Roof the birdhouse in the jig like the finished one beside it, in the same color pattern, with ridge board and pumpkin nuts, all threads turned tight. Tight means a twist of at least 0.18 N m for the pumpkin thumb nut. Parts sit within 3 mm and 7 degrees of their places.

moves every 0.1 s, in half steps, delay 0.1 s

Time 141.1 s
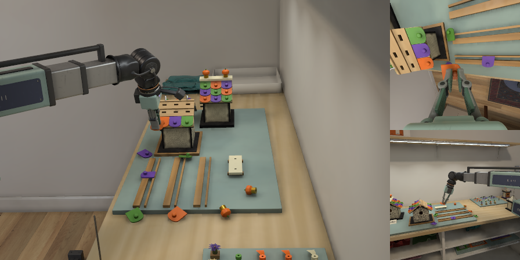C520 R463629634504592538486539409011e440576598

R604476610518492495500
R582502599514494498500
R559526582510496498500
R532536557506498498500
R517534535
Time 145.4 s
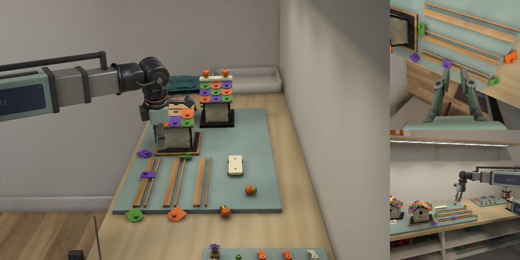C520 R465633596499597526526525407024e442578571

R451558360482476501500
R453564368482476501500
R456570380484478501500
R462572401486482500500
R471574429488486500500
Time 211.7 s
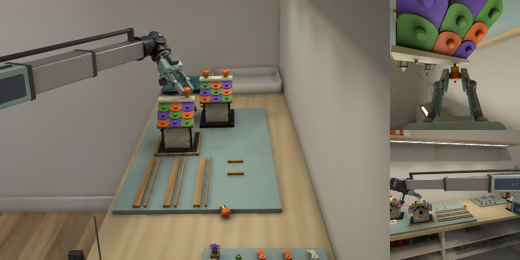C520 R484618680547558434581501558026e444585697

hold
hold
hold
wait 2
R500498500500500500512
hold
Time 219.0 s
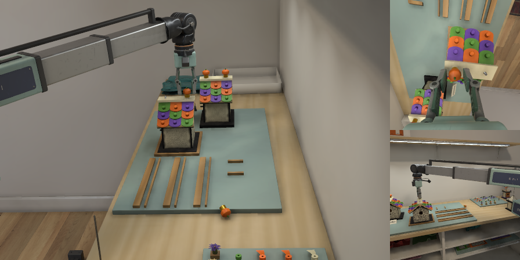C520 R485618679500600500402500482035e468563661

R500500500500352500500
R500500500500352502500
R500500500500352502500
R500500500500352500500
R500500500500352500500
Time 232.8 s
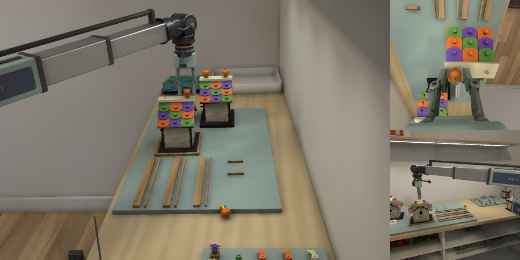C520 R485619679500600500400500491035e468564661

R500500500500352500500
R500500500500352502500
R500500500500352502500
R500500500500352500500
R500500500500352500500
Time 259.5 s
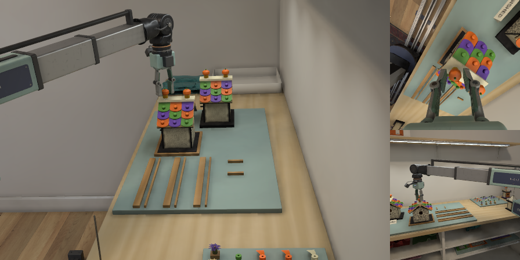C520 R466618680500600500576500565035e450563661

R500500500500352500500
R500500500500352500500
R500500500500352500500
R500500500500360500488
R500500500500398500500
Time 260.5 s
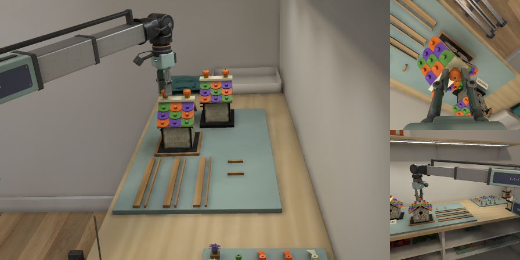C520 R466618680500600500442500581026e450563661

R500500500500624500500
R500500500500640500500
R500500500500646500500
R500500500500648500500
R500500500500648500500
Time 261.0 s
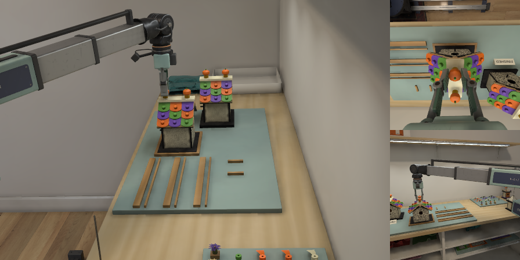C520 R466618680500600500515500599026e450563661

R500500500500648500500
R500500500500648500500
R500500500500648500500
R500502500500648500500
R500502500500648500500
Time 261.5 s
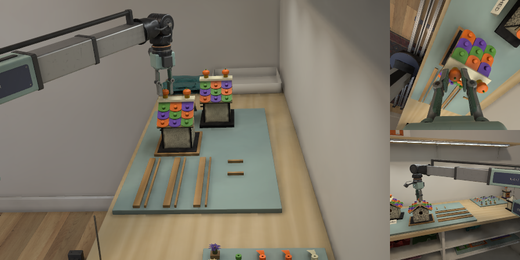C520 R466618680500600500593500538026e450563661

R500502500500646500500
R500502500500646500500
R500502500500648500500
R500502500500648500500
R500502500500648500500
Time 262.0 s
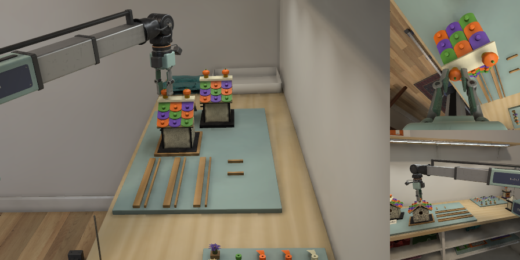C520 R466618680500600500581500441026e450563661

R500502500500648500500
R500502500500648500500
R500502500500648500500
R500502500500648500500
R500502500500648500500
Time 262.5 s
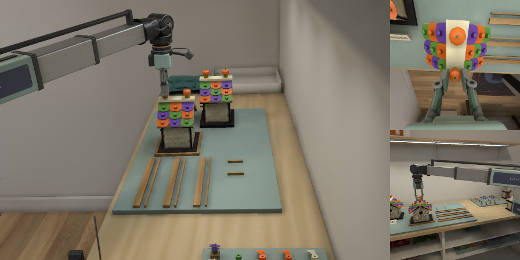C520 R466618680500600500490500400026e450563661

R500502500500648500500
R500502500500648500500
R500502500500648500500
R500502500500648500500
R500502500500648500500
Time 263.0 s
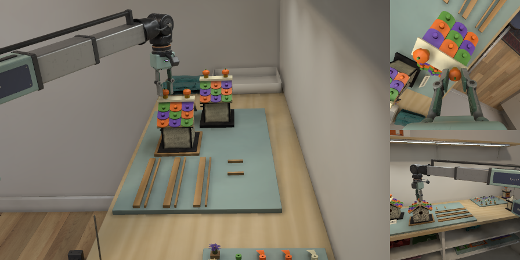C520 R466618680500600500410500457026e450563661

R500502500500640500500
R500502500500602500500
hold
hold
hold
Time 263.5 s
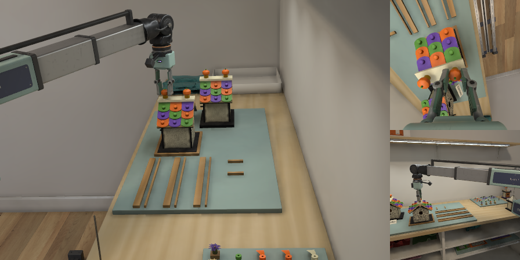C520 R466618680500600500407500538026e450563661

hold
hold
R500502500500500500509
R500502500500492500500
R500502500500454500500
R500502500500408500500
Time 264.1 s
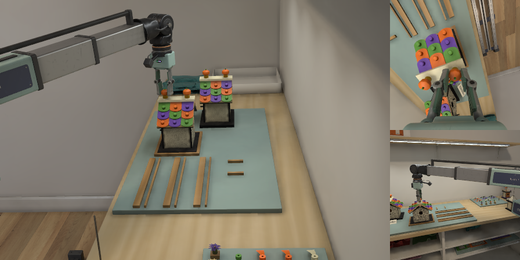C520 R466619680500600500408500540028e450563661

R500500500500374500500
R500498500500360500500
R500500502500356500500
R500500502500354500500
R500500500500352500500
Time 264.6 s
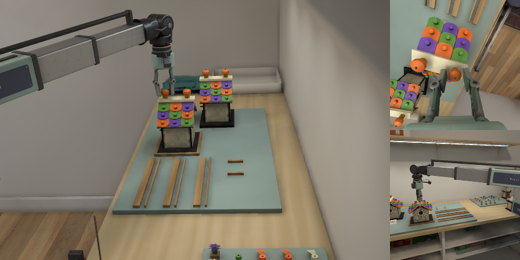C520 R466619680500600500407500464035e450564661

R500500500500352500500
R500500500500352500500
R500500500500354500500
R500500500500354500500
R500500500500354500500
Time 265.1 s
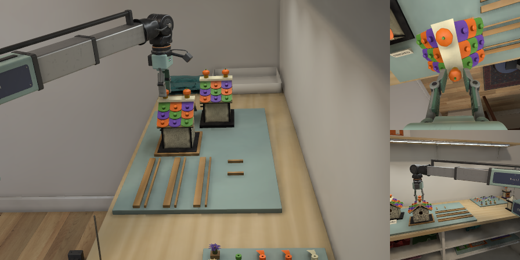C520 R466619680500600500482500402035e450564661

R500500500498352500500
R500500500498352500500
R500500500500352500500
R500500500500352500500
R500500500500354500500
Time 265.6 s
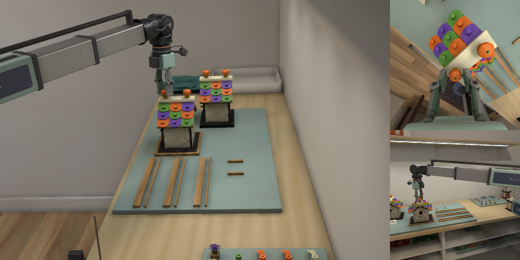C520 R466619680500600500575500434035e450564661

R500500500500354500500
R500500500500354500500
R500500500500352500500
R500500500500352500500
R500500500500352500500
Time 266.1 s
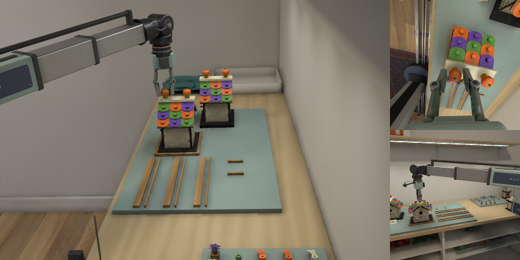C520 R466619680500600500595500530035e450564661

R500500500500352500500
R500500500500354500500
R500500500500354500500
R500500500500354500500
R500500500500352500500
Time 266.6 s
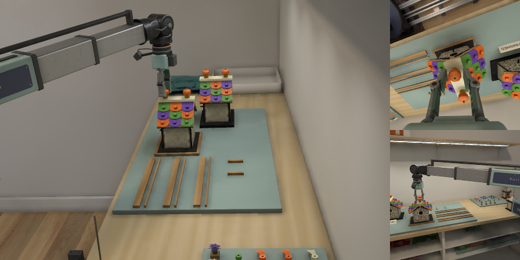C520 R466619680500600500524500597035e450564661

R500500500500360500488
R500500500500398500500
R500500500500442500500
R500500500500476500500
R500500500500500500500
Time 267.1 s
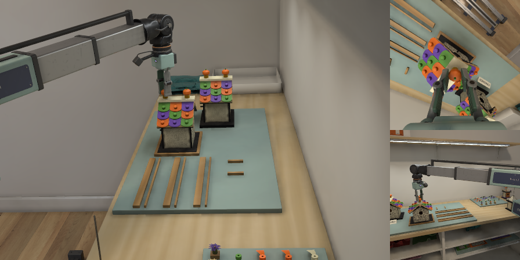C520 R466619680500600500444500583026e450564661

R500500500500542500500
R500500500500588500500
R500500500500624500500
R500500500500640500500
R500500500500646500500
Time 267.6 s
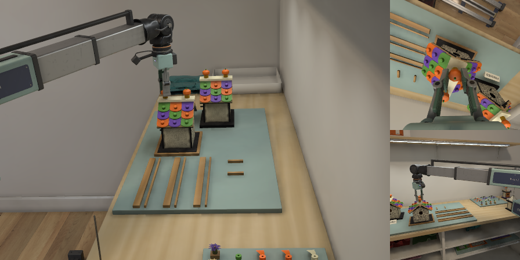C520 R466619680500600500475500597026e450564661

R500500500500648500500
R500500500500648500500
R500500500500648500500
R500500500500648500500
R500500500500648500500
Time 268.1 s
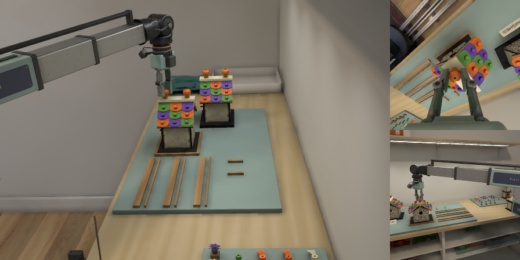C520 R466619680500600500570500572026e450564661

R500500500500648500500
R500500500500648500500
R500500500500648500500
R500500500500648500500
R500500500500648500500
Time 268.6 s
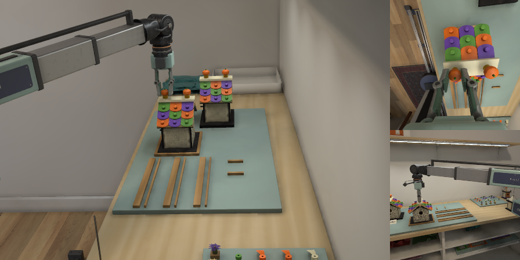C520 R466619680500600500597500477026e450564661

R500500500500648500500
R500500500500648500500
R500500500500648500500
R500500500500646500500
R500500500500646500500
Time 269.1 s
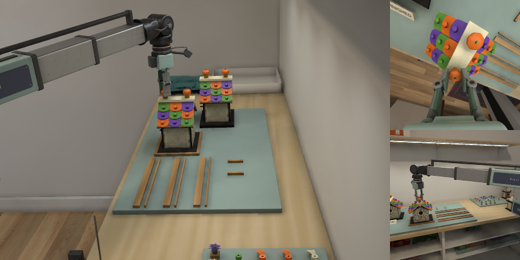C520 R466619680500600500530500405026e450564661

R500500500500648500500
R500500500500648500500
R500500500500648500500
R500500500500648500500
R500500500500648500500
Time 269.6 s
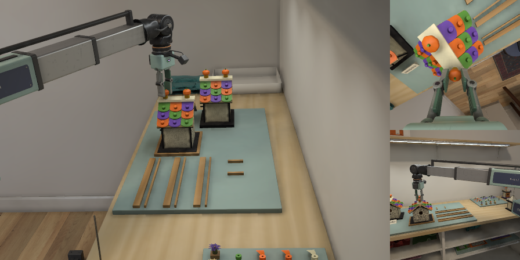C520 R466619680500600500434500425026e450564661

R500500500500648500500
R500502500500648500500
R500502500500640500500
R500500500500602500500
R500500500500558500500
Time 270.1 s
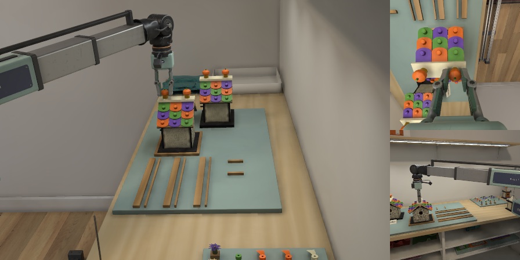C520 R466619680500600500401500517026e450564661

hold
hold
hold
hold
R500500500500500500509
R500500500500492500500
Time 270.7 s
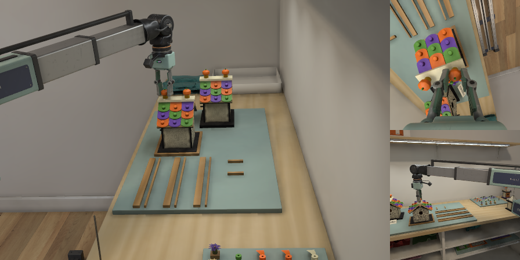C520 R466619680500600500409500541026e450564661

R500500500500454500500
R500500500500408500500
R500500500500374500500
R500500500500360500500
R500500500500354500500
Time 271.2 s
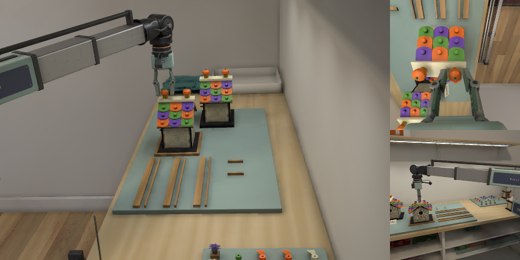C520 R466619680500600500400500493035e450564661

R500500500500352500500
R500500500500352500500
R500500500500352500500
R500500500500352500500
R500500500500352500500
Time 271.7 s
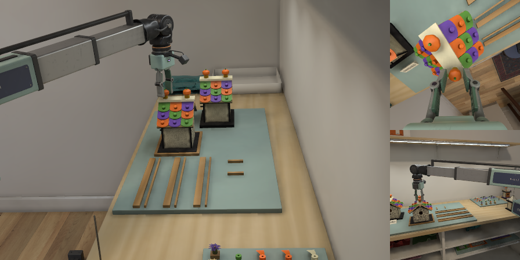C520 R466619680500600500454500411035e450564661

R500500500500352500500
R500500500500352500500
R500500500498352500500
R500500500498352500500
R500500500500352500500
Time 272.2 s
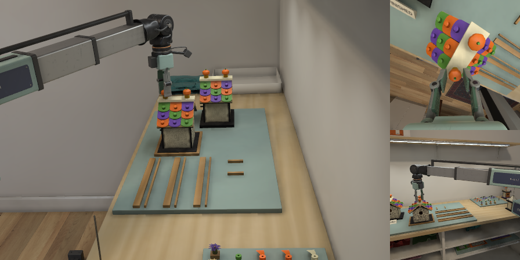C520 R466619680500600500552500415035e450564661

R500500500500352500500
R500500500500352500500
R500500500500352500500
R500500502500352500500
R500500500500360500488
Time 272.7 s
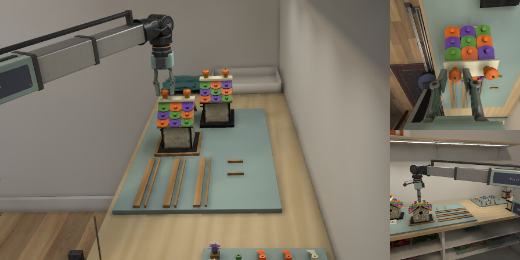C520 R466619680500600500600500501035e450564661

R500500500500398500500
R500500500500442500500
R500500500500476500500
R500500500500498500500
R500502500500536500500
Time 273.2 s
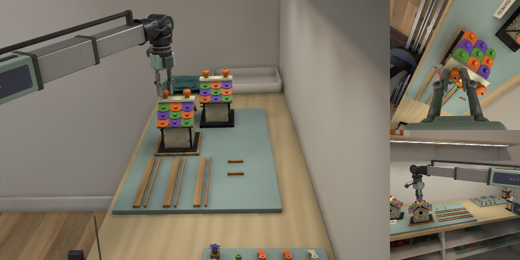C520 R466619680500600500584500554026e450564661

R500502500500576500500
R500502500500606500500
R500502500500620500500
R500502500500624500500
R500502500500626500500
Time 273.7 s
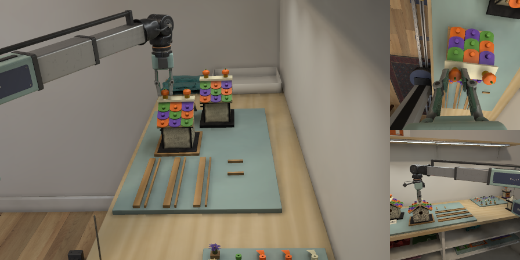C520 R466619680500600500600500500026e450564661

R500502500500626500500
R500502500500626500500
R500502500500626500500
R500502500500620500500
R500502500500588500500
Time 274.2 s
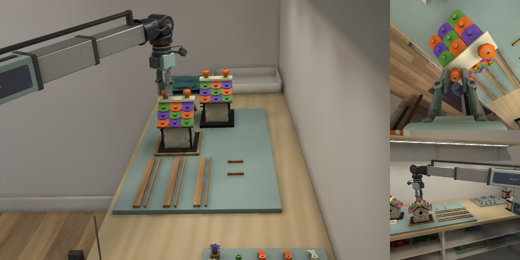C520 R466619680500600500564500423026e450564661

hold
hold
hold
hold
hold
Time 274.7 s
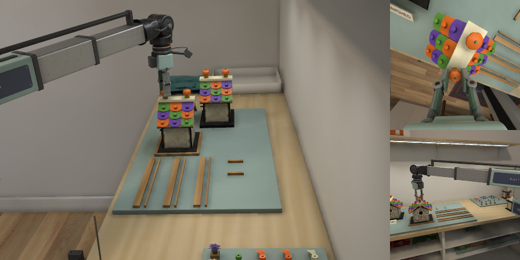C520 R466619680500600500538500407026e450564661

R500502500500510500490
R500502500500522500490
R500502500500532500490
R500502500500534500500
R500502500500534500500
R500502500500534500500
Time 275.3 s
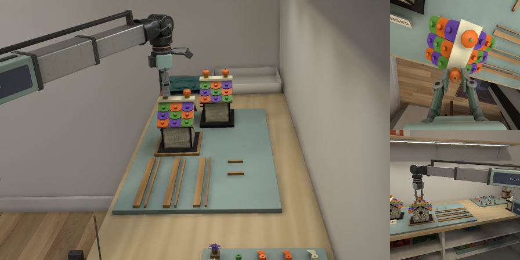C520 R466619680500600500524500403026e450564661

R500502500500536500500
R500502500500536500500
R500502500500536500500
R500502500500536500500
R500502500500536500500
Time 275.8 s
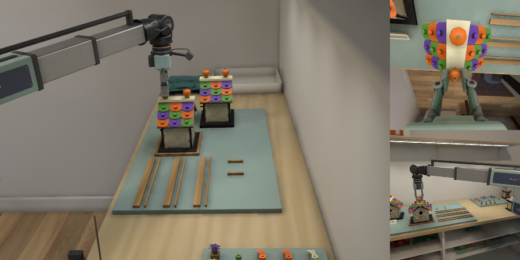C520 R466619680500600500500500400026e450564661

R500500500500496500500
hold
hold
hold
hold
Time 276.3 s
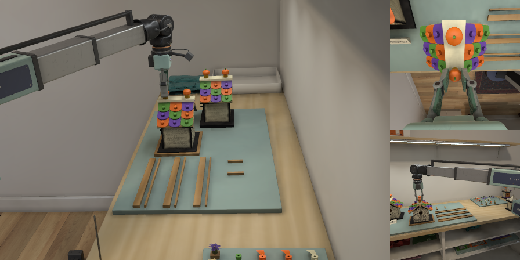C520 R466619680500600500495500400026e450564661

R500500500500512500500
R500500500500526500500
R500500500500528500500
hold
hold
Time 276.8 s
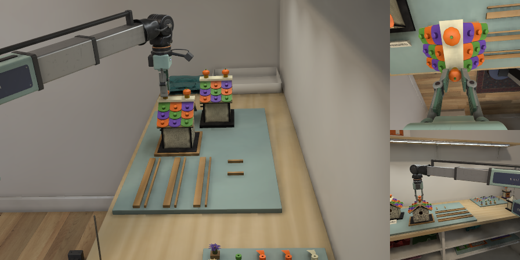C520 R466619680500600500487500401026e450564661

hold
hold
R500500500500502500512
hold
hold
hold
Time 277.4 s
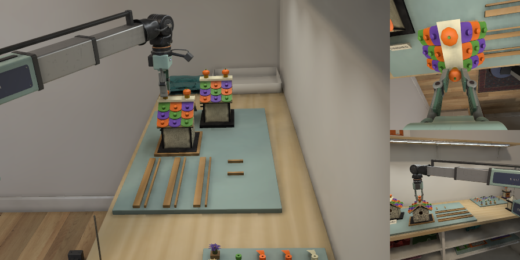C520 R466619680500600500484500401026e450564661

R500500500500502500500
hold
R500498500
R500486500
R500470500
R504442500
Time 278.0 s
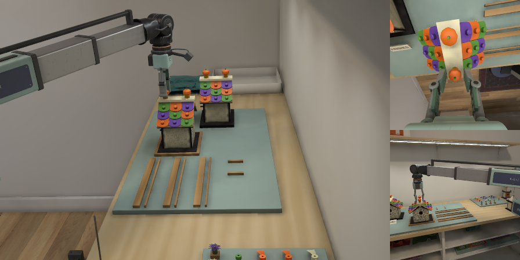C520 R466618680500600500483500401038e450563661

R512418500500500500532
R536398495
R562392492
R582398489
R590414489
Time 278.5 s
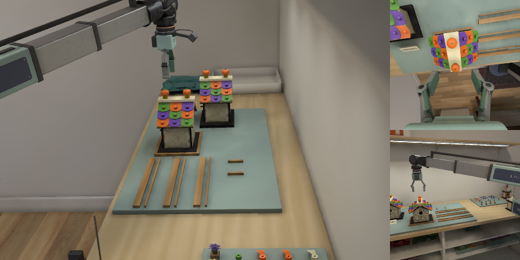C520 R472600679500600500483500401070e455549661

R586442489
R574468489
R550494492
R528512495
R510514500
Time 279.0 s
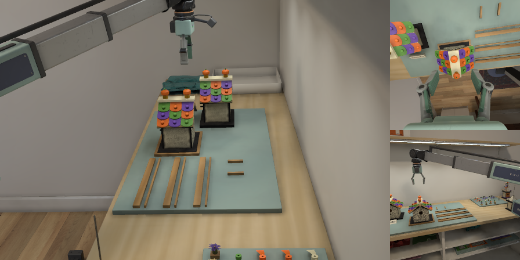C520 R487591677500600500483500401070e470539660

hold
hold
hold
hold
hold
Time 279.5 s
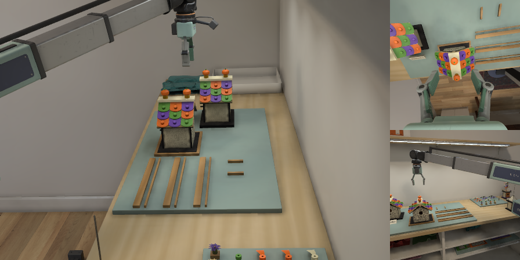C520 R488593677500600500483500401070e471540660

hold
hold
hold
hold
hold
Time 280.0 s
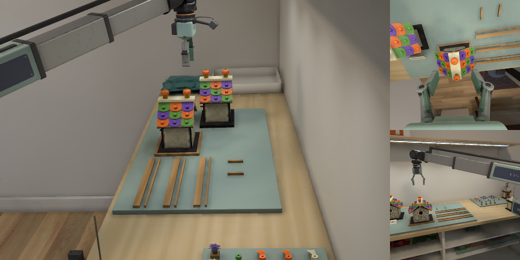C520 R488593677500600500483500401070e471540660

done
